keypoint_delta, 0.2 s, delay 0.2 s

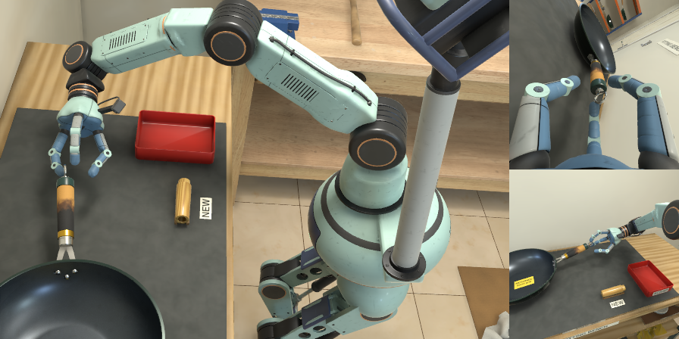R -228 962 898, 8 26 -96, -86 -47 -20, 49, tips 0 -32 146, 28 16 146, -29 17 147. Base. Camera 1102, 9 72 69, 99 -13 0

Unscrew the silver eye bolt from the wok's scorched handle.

R499498506480489496521511506t500513496i485491494m517491493 B500500500
